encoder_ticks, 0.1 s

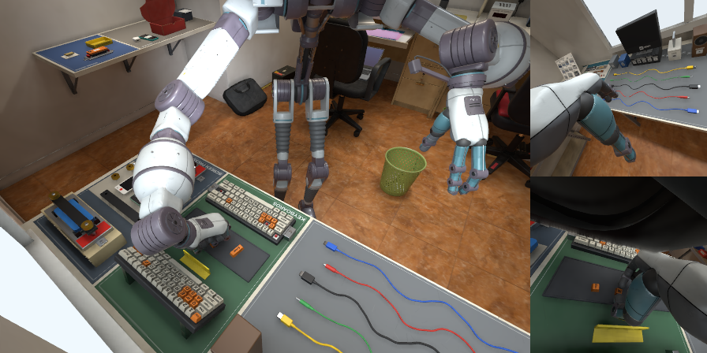R joints 72 37 -46 52 87 -108 -111, 721 -400 17, -10 -7 -99, -54 84 -1, 6, tips 24 39 134, 27 78 135, 9 54 93. L joints 85 45 -57 113 48 -90 55, 731 162 290, 0 0 -100, -100 0 0, 119, tips 21 14 152, 30 -130 154, 6 -130 154. Torso joints 509. Base. Camera 1177 -274 722, -71 5 -70, 8 100 -1
2871,2470,1525,2643,3033,815,786,6,24,39,134,27,78,135,9,54,93,3013,2565,1395,3334,2595,1026,2677,119,21,14,152,30,-130,154,6,-130,154,509,0,0,2048

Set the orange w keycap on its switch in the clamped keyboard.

2866,2466,1524,2648,3031,818,787,6,24,39,134,26,78,136,9,54,93,3013,2565,1395,3333,2595,1027,2677,119,21,14,152,30,-130,154,6,-130,154,509,0,0,2048
